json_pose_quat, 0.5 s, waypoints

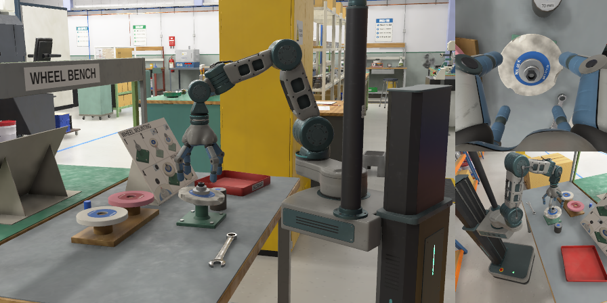R 451 219 164, 0 1 -100, -98 17 0, 124, tips 0 -72 157, 71 0 158, 0 71 157, -71 0 157. Base. Camera -749 1356 550, 68 -71 -19, -73 -69 -1
{"arm": {"position": [0.451, 0.219, 0.164], "rotation": [0.004, -0.643, 0.766, 0.001], "gripper": 0.124, "thumb": [0.000, -0.072, 0.157], "index": [0.071, 0.000, 0.158], "middle": [0.000, 0.071, 0.157], "ring": [-0.071, 0.000, 0.157]}, "base": [0.000, 0.000, 0.000]}

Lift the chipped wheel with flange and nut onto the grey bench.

{"arm": {"position": [0.450, 0.214, 0.150], "rotation": [0.030, -0.535, 0.845, 0.003], "gripper": 0.160, "thumb": [0.000, -0.091, 0.159], "index": [0.093, 0.000, 0.157], "middle": [0.000, 0.094, 0.158], "ring": [-0.093, 0.000, 0.157]}}
